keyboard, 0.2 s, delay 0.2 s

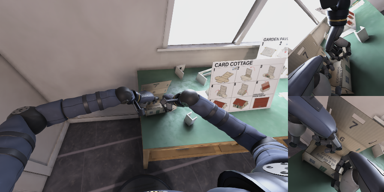R 120 552 384, -12 99 -8, -26 5 96, 0, tips 18 41 104, 20 54 106, 6 45 63, -11 43 56, -22 42 51. L 33 528 381, 14 99 10, -81 17 -56, 29, tips 16 -16 107, 16 -76 107, 6 -44 74, -10 -40 66, -22 -39 59. Base. Head -10 49. Camera 590, 0 75 66, 100 0 0

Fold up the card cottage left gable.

R> r3 thumb -1 -6 2 index 0 7 3 L> a1 r7 s5 x2
